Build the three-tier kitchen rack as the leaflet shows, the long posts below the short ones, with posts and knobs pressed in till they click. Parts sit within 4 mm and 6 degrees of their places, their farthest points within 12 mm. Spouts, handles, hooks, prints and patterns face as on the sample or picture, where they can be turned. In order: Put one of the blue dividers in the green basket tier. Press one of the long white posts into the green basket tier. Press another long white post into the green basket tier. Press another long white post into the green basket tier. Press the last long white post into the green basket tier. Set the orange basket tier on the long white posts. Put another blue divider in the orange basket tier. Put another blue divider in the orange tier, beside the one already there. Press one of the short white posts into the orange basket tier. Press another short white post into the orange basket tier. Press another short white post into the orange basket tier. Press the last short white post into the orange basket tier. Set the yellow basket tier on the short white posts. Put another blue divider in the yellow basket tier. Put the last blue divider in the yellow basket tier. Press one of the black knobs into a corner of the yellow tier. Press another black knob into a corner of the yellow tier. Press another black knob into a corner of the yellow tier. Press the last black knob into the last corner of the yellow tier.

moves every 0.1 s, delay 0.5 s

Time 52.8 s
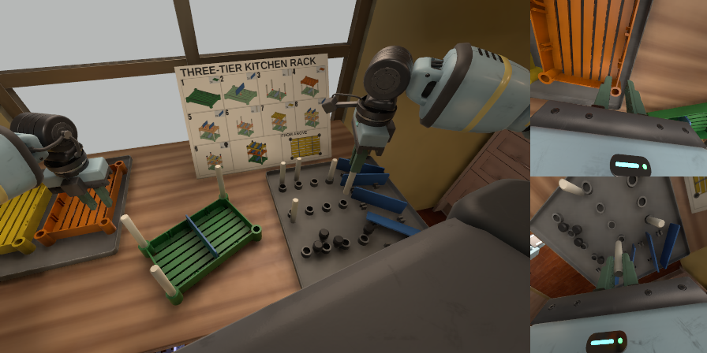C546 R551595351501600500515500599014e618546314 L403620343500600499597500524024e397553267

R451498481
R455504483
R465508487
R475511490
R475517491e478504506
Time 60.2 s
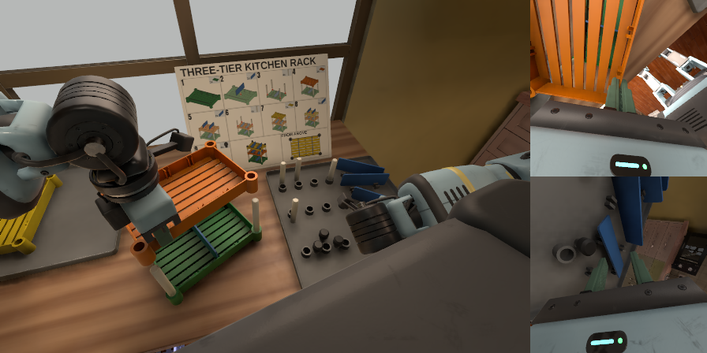C546 R580624333557565550531427560041e619557312 L464588300500600499567499426002e395535264

hold
L499506499502500500500
L499512499
L499514499
L500513500
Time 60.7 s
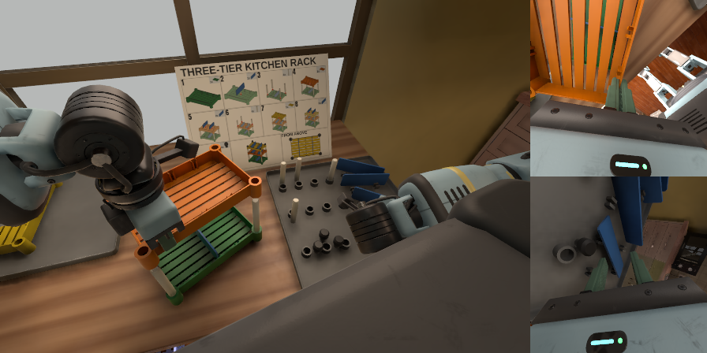C546 R580624333557565550531427560041e619556312 L464589299500600499566499425002e395536265

L500514500
L500513500
L500509500
hold
hold
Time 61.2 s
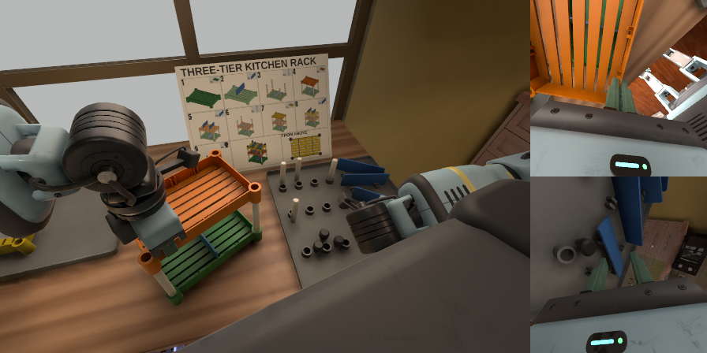C546 R580624333557565550531427560041e619556312 L464594299500600500566500425002e394538264

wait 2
R503505503
R507510506500501500500
R508511506
R507508506500500500483
R505504505
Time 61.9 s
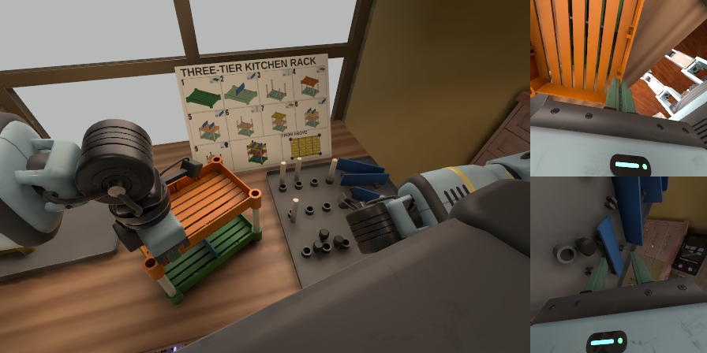C546 R580624333557565550531427560041e619556312 L464599299500600500566500425002e394541265

R503501503
hold
hold
R500500501500500500476 L500502500500500500522
hold
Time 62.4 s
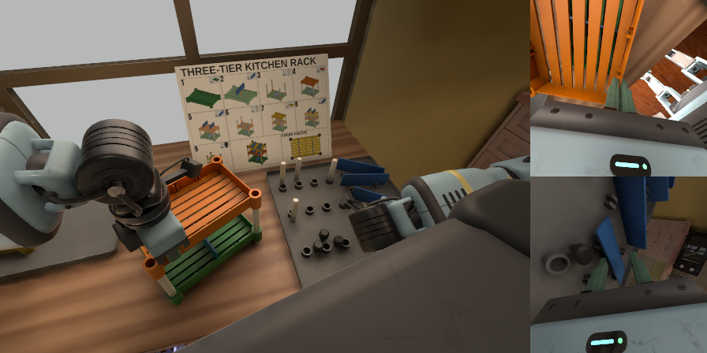C546 R583628335558565549532427560032e620557311 L464598299500600500566500425002e394541265

hold
R501499500500500500500
hold
hold
hold
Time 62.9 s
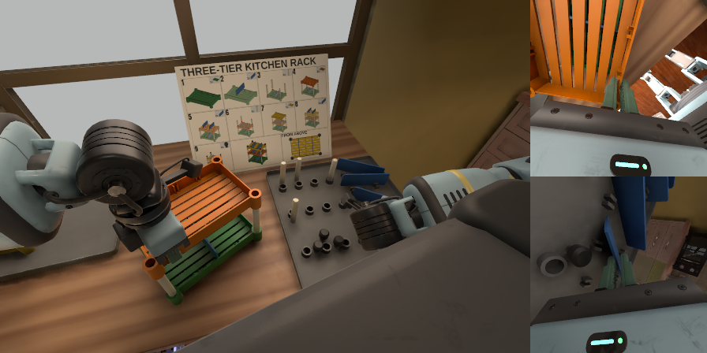C546 R584628336557566549532427560003e621557310 L464599299500600500566500425022e395541265

R500491501 L499490501
R499481501 L499481501
R496478500500500500500e502490500 L497479501500498500500
R490479498498501501500 L493482502500496499500
R478475497497502502500 L483486505500491500500
R466470495495502504500e479491520 L475490507500486500500
